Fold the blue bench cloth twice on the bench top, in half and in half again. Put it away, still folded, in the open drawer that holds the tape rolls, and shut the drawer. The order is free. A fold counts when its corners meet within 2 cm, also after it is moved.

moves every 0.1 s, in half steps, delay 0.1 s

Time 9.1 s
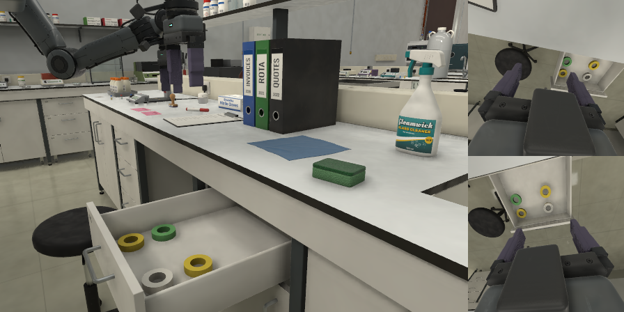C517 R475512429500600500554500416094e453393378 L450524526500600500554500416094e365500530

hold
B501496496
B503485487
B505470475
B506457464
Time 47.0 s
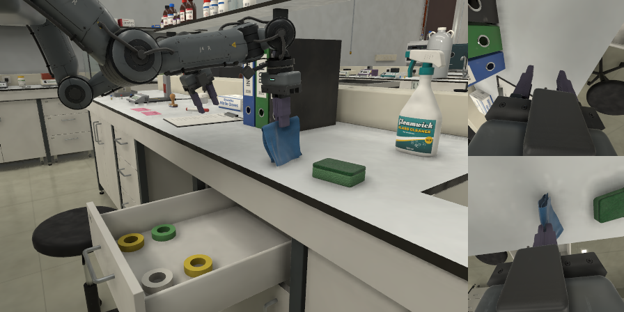C517 R531541456507600504555500416003e453498409 L480538528533592521422539451049e382521504

R470538547486500495500
R472538545484500493500
R474540545482500493500
R474542543482500493500
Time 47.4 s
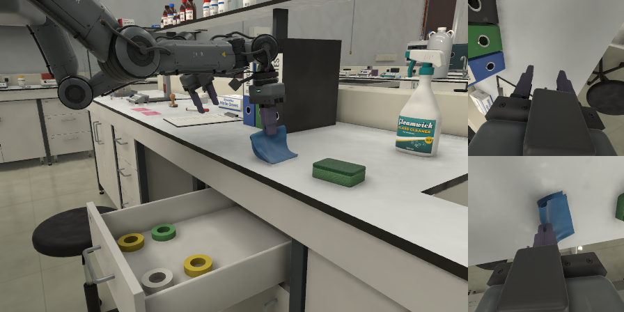C517 R524549467510599495554491417003e450496416 L480538528533592521422539451049e381521504

R476538541482500493500
R480530531486500495500
R487520521492500498530
R494510510496500498500
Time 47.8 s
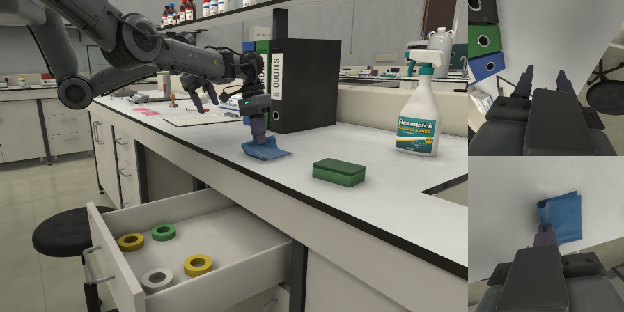C517 R519557476514597482554477419003e449490426 L480538528533592521422539451049e381521504

R498502504
hold
hold
hold
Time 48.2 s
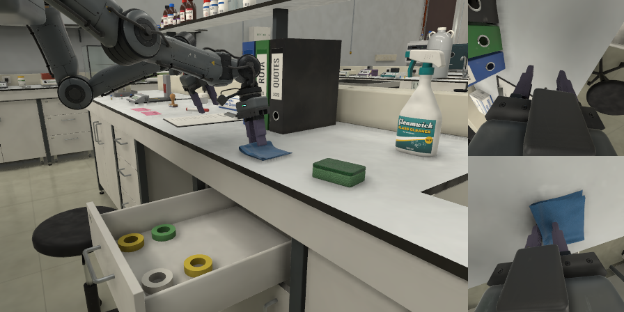C517 R518559478515597480553475419033e448488428 L480538528533592521422539451049e381521504

hold
R500498500504500502500
R500494502508500506500
R500490502514500511500
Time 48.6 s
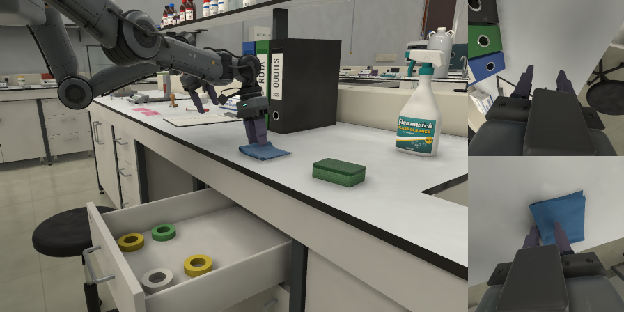C517 R518558478514597483554478419033e448489427 L480538528533592521422539451049e381521504

R500486502517500511500
R500488500514500509500
R498494500510500506500
R500496500
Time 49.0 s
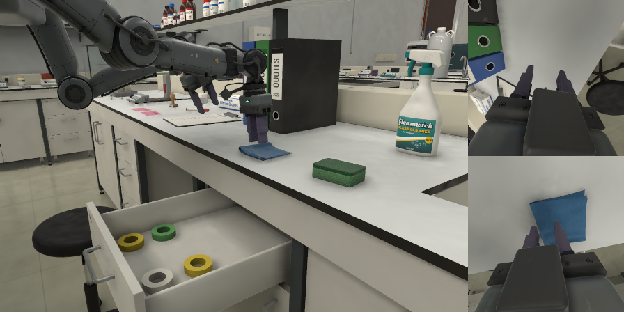C517 R518556478507599492555489417033e448491425 L480538528533592521422539451049e382521504

hold
hold
hold
Re502504492
R500500502e503510484
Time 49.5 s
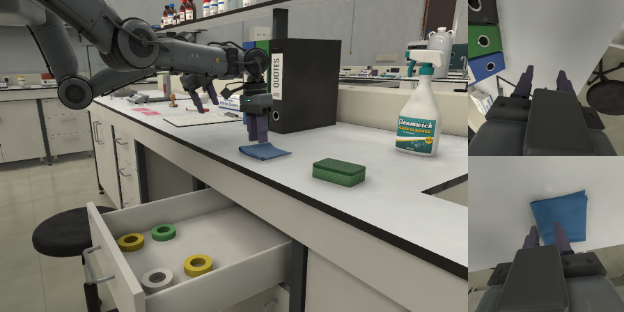C517 R518556478506600494555492417033e448492424 L480538528533592521422539451049e381521504

Re503512482
R498500500500500502500e503512482
Re505510484
hold
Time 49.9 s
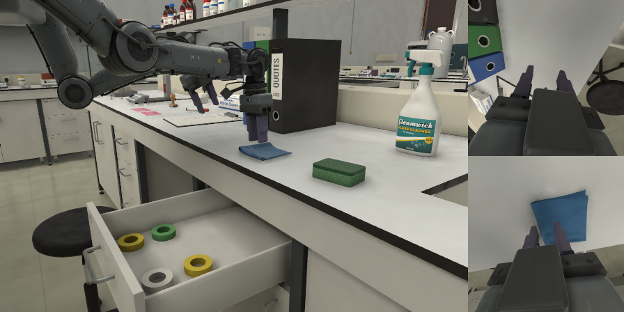C517 R518556478506600494555492417033e449494421 L480538528533592521422539451049e381521504

Re505502488
hold
Re508498490
R500502502
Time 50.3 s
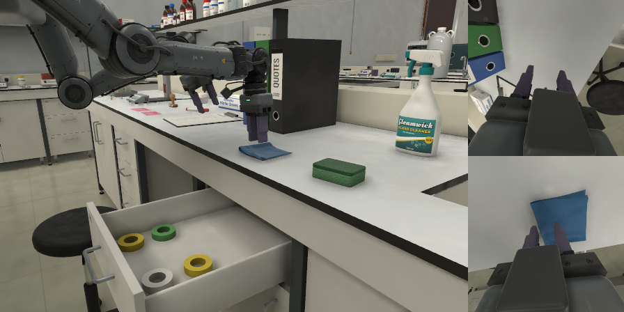C517 R518555478506600494555492417033e450495418 L480538528533592521422539451049e381521504

R500506502
R496508504e508492502
R496510506500500502500e510490502
R500510504
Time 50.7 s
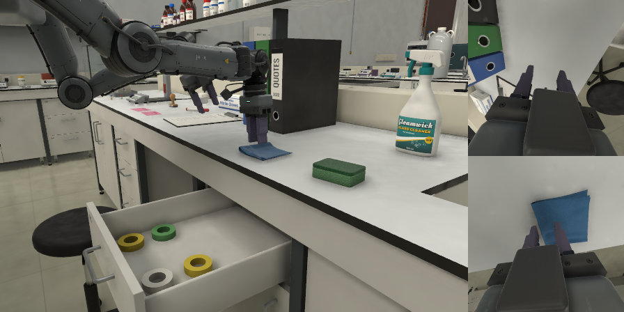C517 R517557478505600494555492417033e451494418 L480538528533592521422539451049e381521504

R498510504498500502500
R498508506
R498508506
R498510504500500502500
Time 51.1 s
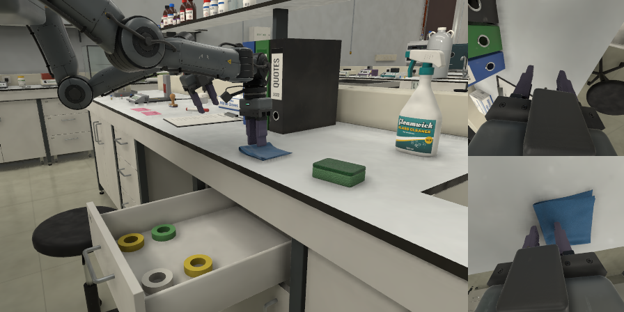C517 R517559480504600493555492417033e453492419 L480538528533592521422539451049e382521504

R498512502
R500510502
R500510500
R500512500
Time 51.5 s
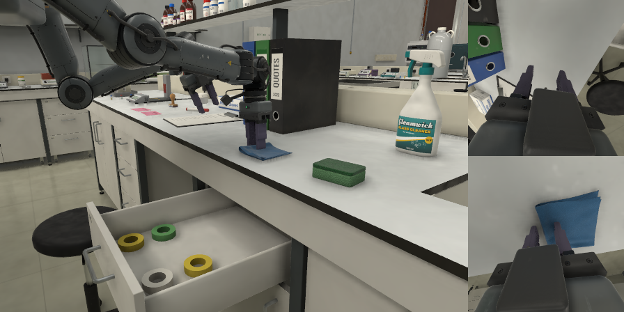C517 R517561480503600493555492417033e453490421 L480538528533592521422539451049e382521504

R500512498
R500500500
hold
hold
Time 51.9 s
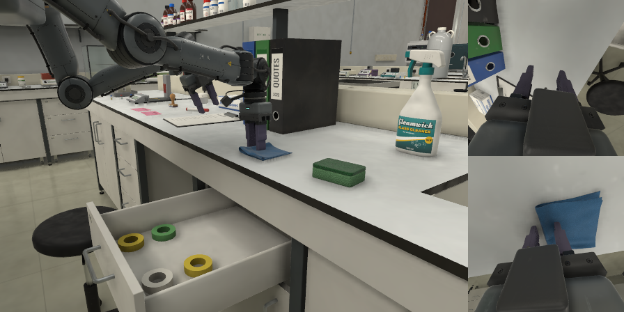C517 R517562480503600493555493417033e453490421 L480538528533592521422539451049e381521504

hold
hold
hold
R500504498
R500506498500500500466
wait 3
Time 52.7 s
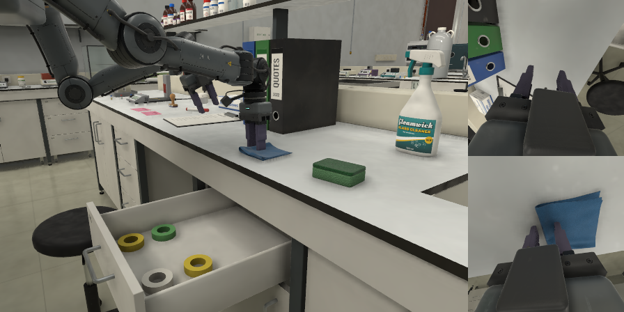C517 R517562480503600493555492417033e453490421 L480538528533592521422539451049e381521504

hold
hold
hold
hold
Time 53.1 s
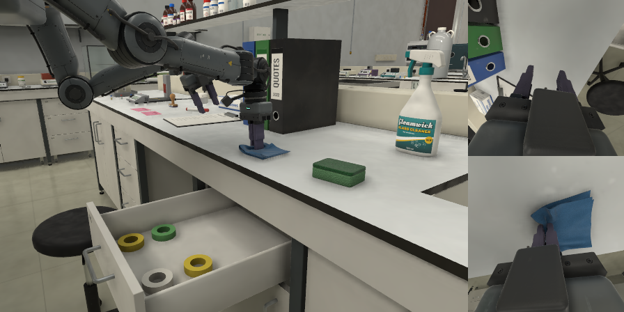C517 R517562480504600493555492417007e453490421 L480538528533592521422539451049e382521504

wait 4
R498496496502500500500
R500482492504500500500
R507460484508500500500
R513442481510498500500
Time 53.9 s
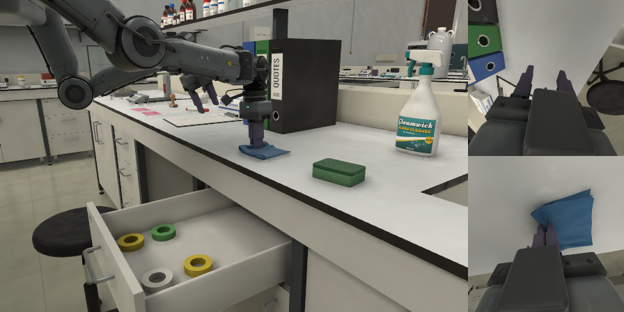C517 R517560479504600494555493417007e452492419 L480538528533592521422539451049e382521504

R515432479510496500500
R513428479510492496500
R509430482508484492500
R507436486504482492500
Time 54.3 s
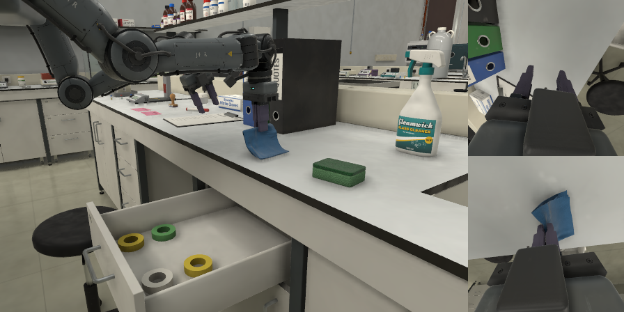C517 R520545475505600503558500418007e449498415 L480538528533592521422539451049e382521504

R506452492502486494500
R504470496500490496500
hold
R500498500
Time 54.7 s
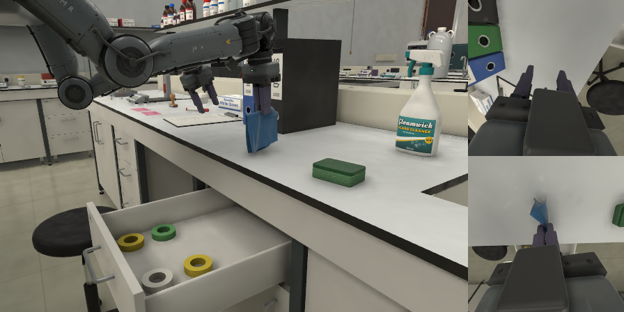C517 R521535473509599506566499425007e448499415 L480538528533592521422539451049e382521504

hold
hold
hold
hold
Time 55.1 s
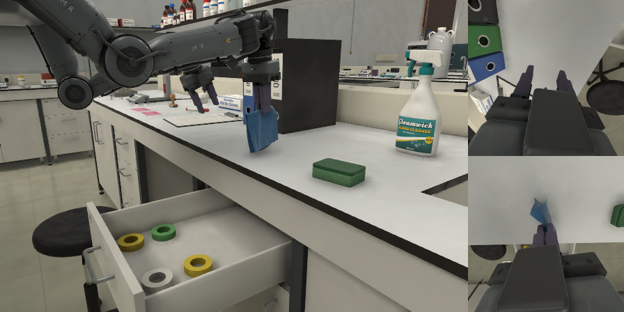C517 R521534472509599506567498426007e448499415 L480538528533592521422539451049e382521504

hold
hold
hold
hold
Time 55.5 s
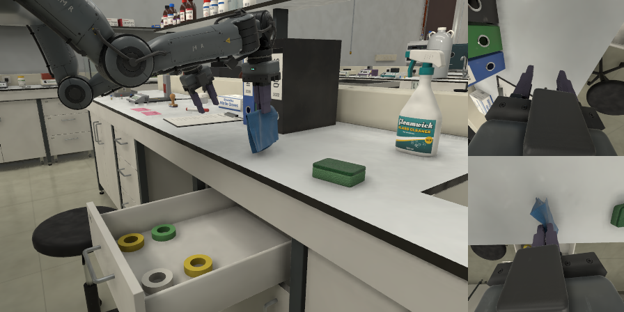C517 R521534473509599506567498426007e448499415 L480538528533592521422539451049e382521504

hold
hold
hold
hold
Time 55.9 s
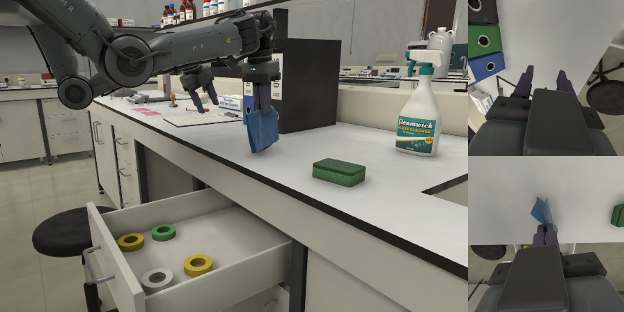C517 R521534473509599506567498426007e448499415 L480538528533592521422539451049e382521504

hold
hold
hold
hold
